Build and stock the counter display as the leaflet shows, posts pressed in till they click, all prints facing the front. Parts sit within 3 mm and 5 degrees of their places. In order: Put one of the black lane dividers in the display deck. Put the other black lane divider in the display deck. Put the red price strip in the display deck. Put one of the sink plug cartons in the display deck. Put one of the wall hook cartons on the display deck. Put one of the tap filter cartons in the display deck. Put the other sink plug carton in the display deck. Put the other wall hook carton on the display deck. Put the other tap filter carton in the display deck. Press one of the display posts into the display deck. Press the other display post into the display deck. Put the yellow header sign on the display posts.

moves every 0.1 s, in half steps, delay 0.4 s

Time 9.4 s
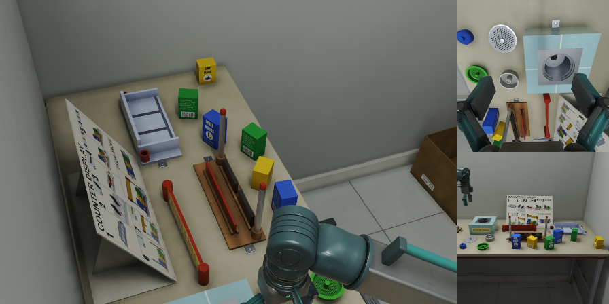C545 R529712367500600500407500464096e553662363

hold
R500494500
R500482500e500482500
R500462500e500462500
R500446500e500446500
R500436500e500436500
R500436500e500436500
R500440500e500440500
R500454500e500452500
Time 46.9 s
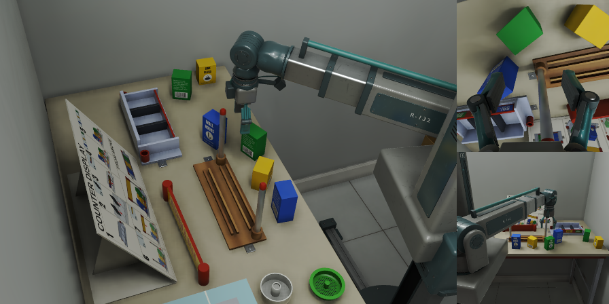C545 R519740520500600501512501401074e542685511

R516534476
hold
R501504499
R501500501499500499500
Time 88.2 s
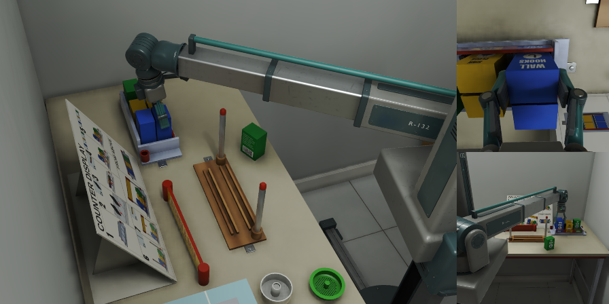C545 R461750535514599505536500407057e477694525

hold
hold
hold
hold
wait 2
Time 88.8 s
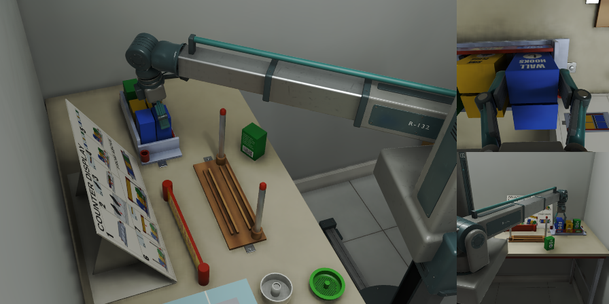C545 R461750535514599505536500407065e477694525

R500484500500500500509
R500466500
R500448500
R501444501
R511452506500498500500
R525464511500496500500
R551478523500492500500
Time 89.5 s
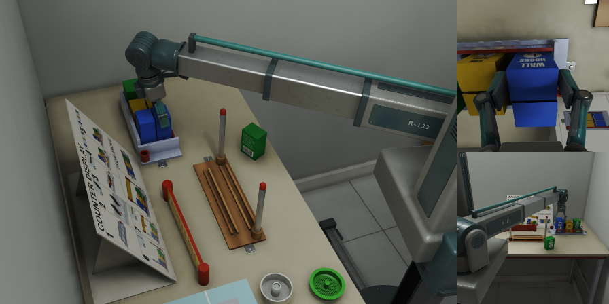C545 R461748535514599505536500407068e477692525

R576488531499486501500
R605500537499482501500
R621508534497478503500
R631514525499476504500
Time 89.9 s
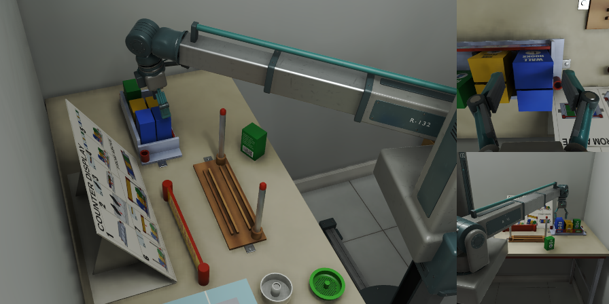C545 R462739536514599506537500407074e478684526

R633518512497476506500
R633522495497476506500
R632524479496476507500
R629526462494476508500
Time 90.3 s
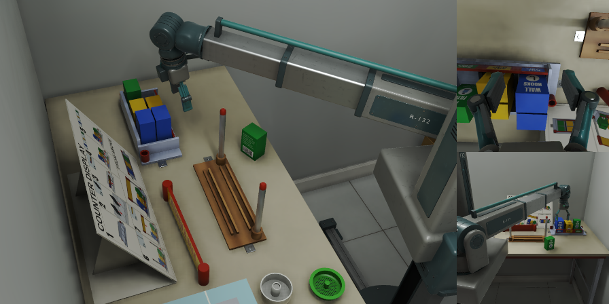C545 R478738542512599506546500411074e494683530

R625526452493476510500
R612526445491478508500
R596524444493480507500
R569520454494486506500
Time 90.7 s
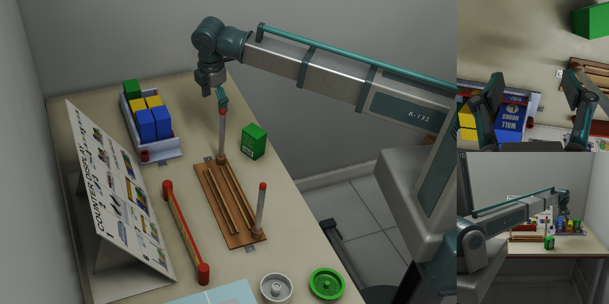C545 R501742542508600505558500419074e519687530

R545516466496490504500
R521510482
hold
hold
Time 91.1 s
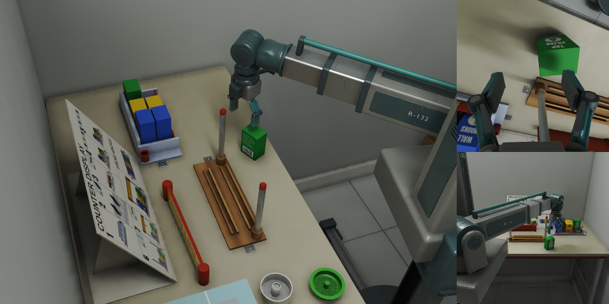C545 R521746534502600502569500427074e543690523

R500500500
hold
R500502500
R500518500
